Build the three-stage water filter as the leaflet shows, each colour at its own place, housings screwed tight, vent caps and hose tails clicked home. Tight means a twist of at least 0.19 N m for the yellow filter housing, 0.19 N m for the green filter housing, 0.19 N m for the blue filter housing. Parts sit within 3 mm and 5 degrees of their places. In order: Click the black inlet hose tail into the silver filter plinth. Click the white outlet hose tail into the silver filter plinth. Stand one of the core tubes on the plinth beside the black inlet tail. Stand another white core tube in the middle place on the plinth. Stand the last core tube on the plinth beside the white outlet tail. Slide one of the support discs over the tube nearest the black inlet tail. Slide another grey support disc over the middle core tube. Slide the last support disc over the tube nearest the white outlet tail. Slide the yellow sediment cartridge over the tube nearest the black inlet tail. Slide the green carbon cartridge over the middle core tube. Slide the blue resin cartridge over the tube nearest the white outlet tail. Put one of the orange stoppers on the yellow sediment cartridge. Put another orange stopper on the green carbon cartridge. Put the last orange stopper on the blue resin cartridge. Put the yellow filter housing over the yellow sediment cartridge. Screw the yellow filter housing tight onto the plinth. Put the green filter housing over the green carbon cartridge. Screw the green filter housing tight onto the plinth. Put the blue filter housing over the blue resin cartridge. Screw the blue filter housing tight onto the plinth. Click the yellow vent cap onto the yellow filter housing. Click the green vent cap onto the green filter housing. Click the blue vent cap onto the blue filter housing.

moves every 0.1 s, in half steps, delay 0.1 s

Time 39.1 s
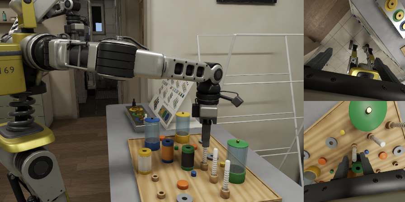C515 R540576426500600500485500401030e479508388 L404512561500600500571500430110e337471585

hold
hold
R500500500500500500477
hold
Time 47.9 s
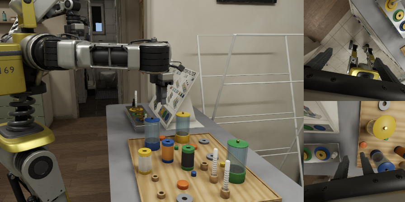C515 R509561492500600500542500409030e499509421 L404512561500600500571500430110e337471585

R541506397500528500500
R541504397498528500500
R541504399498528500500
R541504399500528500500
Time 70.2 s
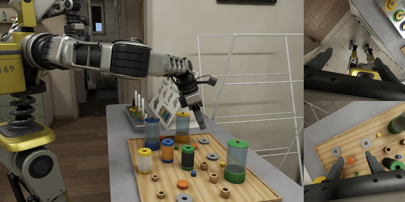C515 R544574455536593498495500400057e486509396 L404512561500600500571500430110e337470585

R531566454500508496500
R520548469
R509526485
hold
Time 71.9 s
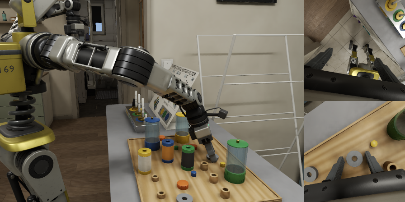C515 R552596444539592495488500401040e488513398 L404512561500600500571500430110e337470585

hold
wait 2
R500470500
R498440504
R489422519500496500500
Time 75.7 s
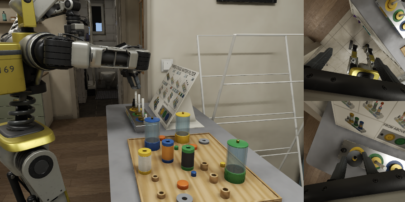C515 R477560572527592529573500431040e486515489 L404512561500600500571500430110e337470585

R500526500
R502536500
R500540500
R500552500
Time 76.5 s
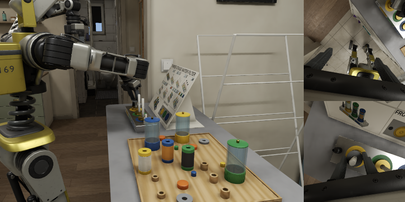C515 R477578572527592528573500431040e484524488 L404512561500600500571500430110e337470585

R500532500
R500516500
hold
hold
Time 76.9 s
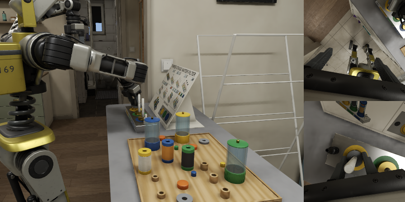C515 R477586573527592529573500431040e483528488 L404512561500600500571500430110e337470585

hold
R500500500500500500514
hold
hold
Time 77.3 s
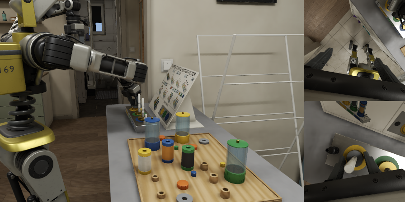C515 R477586573527592529573500431054e483528488 L404512561500600500571500430110e337470585

hold
hold
hold
R500478500
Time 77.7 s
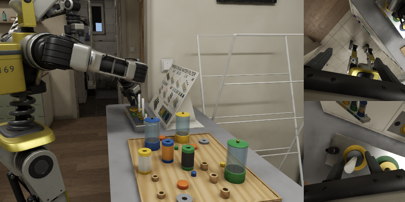C515 R477586573527592529573500431054e483528488 L404512561500600500571500430110e337470585

R500454498
R502426494500502500500
R507408484498504500503
R514402471500508500500
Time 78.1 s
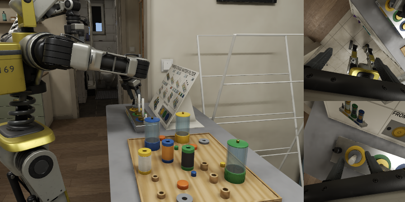C515 R478574572527592528572500431055e485524488 L404512561500600500571500430110e337470585

R521414455500512500500
R533444432498518500500e535470452
R542470413500526500500e541484433
R545490401500528500500e539496422
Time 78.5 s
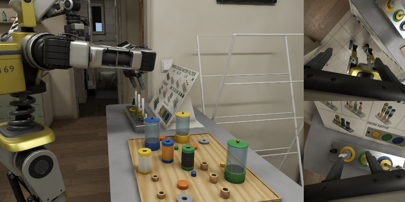C515 R483558560530592525564500423057e491515481 L404512561500600500571500430110e337470585

R545500395500530502500e536500414
R543504393498530502500
R541506393498530500500
R539506394500530500500
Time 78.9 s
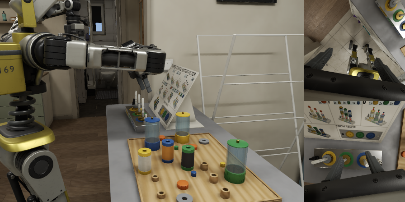C515 R493558537535592518546500411057e499515462 L404512561500600500571500430110e337471585

R539508392500530500500
R538508390498530500500
R535508392498530500500
R531508392498530502500
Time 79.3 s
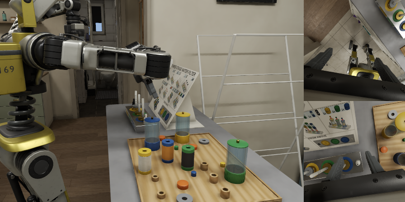C515 R502559513538592510524500403057e502515442 L404512561500600500571500430110e337471585

R530506390500530500500
R530506390500528500500
R528506390498528500500
R524508389498530500500
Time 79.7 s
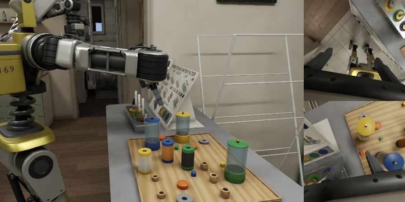C515 R509560489539592501502500400057e499514420 L404512561500600500571500430110e337471585

R522510389500530500500
R521512391500530500500
R519516391500530500500
R518520389500528502500
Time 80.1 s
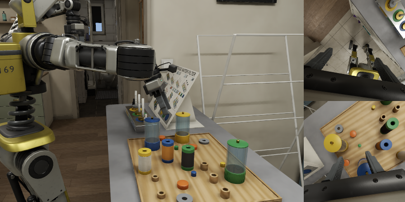C515 R514563465539592492480500402057e489509400 L404512561500600500571500430110e337471585

R516520389498528502500
R514520389498530500500
R513520391500530500500e435474449
R509520390500528500500e435478455
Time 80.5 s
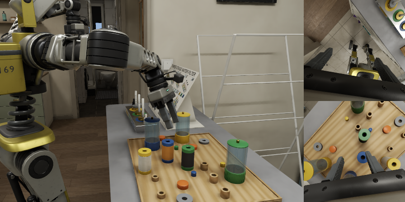C515 R517567441535592484459500409057e475502385 L404512561500600500571500430110e337471585

R507522390500528500500
R507526390500528500500
R505532392498528500500
R503540396498526500500
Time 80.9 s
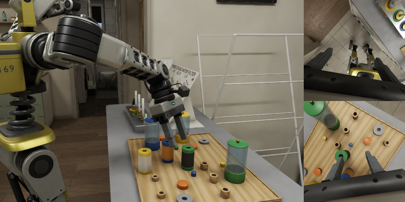C515 R519573417531592477440500420057e462497377 L404512561500600500571500430110e337470585

R503546400500524500500
R501550402500518500500e477498490
R500550408500512500500
R499544428
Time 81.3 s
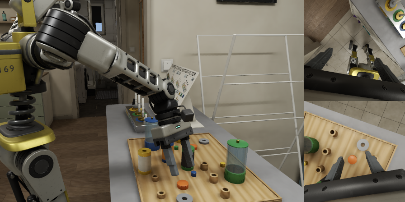C515 R520583395527592472428500430057e456495374 L404512561500600500571500430110e337470585

R499534452
R500518476
hold
hold
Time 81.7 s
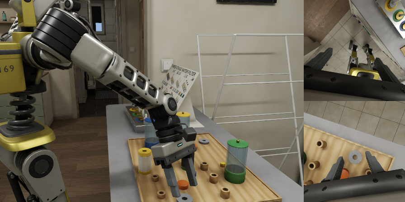C515 R520589386526592472427500431057e455495374 L404512561500600500571500430110e337470585

hold
hold
R500518500
R500534500
R502534500
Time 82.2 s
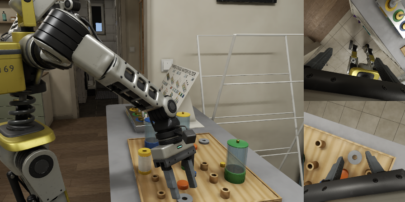C515 R520592386526592472427500431057e455495374 L404512561500600500571500430110e337470585

R500524500
R500512502
hold
R500500500
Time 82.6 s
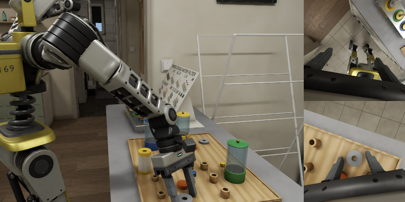C515 R520596386526592472427500431057e459497375 L404512561500600500571500430110e337470585

R500500500500500500479
hold
hold
hold
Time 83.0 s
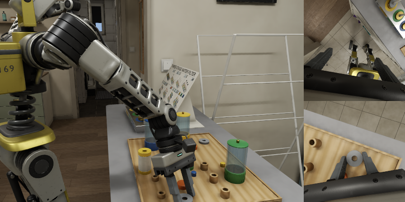C515 R520596386526592472427500431041e459497375 L404512561500600500571500430110e337470585

hold
R500500500500500500494
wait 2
R500472500
R500442504
R498430524500492500500
R500436552500484500500
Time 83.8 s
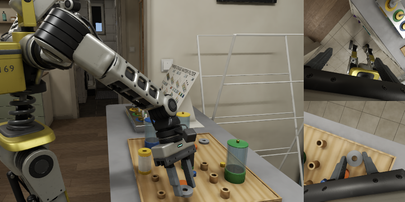C515 R520588387527592472428500431041e456495374 L404512561500600500571500430110e337470585

R503444578500478500500e492498497
R501452596500472500500e508506503
R499458604500468500500e518508505
R499462608500468500500
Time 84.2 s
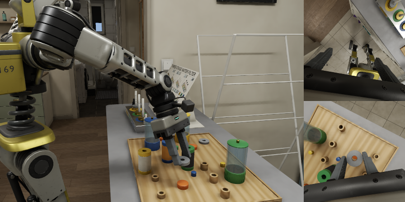C515 R520576405532592477442500419041e454493374 L404512561500600500571500430110e337470585

R497466608500468500500
R495470610500468500500
R493472610500468500500
R491474610500468500500
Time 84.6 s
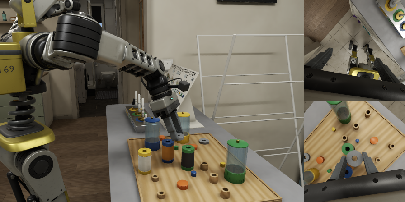C515 R519569426536592484461500408041e462496377 L404512561500600500571500430110e337470585

R486474611500466500500
R484474611502466500500
R484476611502468500500
R482482611500468500500
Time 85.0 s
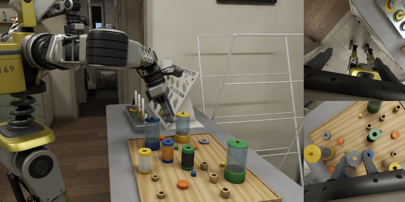C515 R515563453539592495488500401041e475502385 L404512561500600500571500430110e337470585

R478488611500466500500
R476490611500466500500
R476492611500466500500e557528582
R474494613500466500500e552522592
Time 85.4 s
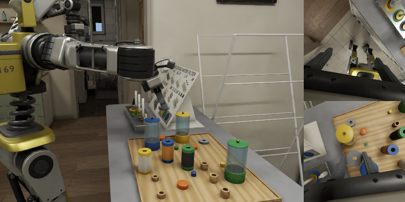C515 R510560477539592505513499401041e489510400 L404512561500600500571500430110e337470585

R470494612502466500500
R466494610502466500500
R467492608502466500500
R465494608500466500500
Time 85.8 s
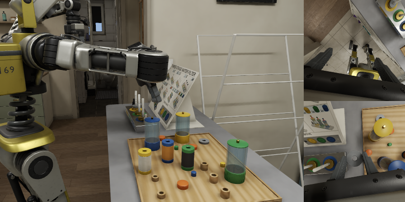C515 R503559501536592515538500408041e499514421 L404512561500600500571500430110e337471584

R461494608500466500500
R459494607500466500500
R459496605502466500500
R457500605502468500500
